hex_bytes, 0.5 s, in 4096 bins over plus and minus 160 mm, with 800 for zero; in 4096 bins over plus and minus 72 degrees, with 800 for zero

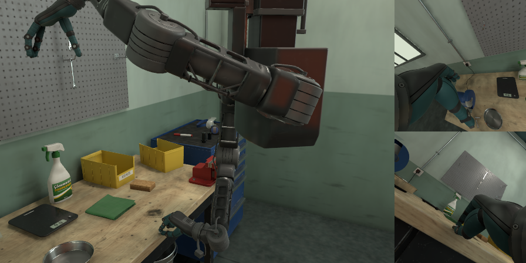R -132 652 993, -73 57 38, -51 -82 27, 0, tips 15 36 124, 17 49 125, 6 43 71, -10 40 63. L -390 11 867, 0 100 0, 99 0 15, 96, tips 15 12 123, 21 -106 124, 4 -106 125, -13 -107 122. Base. Camera 670, 0 26 96, 100 0 0

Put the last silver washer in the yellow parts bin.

8038D87568727FC7FBFFF80180F7F98077EE7F88008017CE8008077CE800800800800800800000800800800800800800800800800800800800800800800
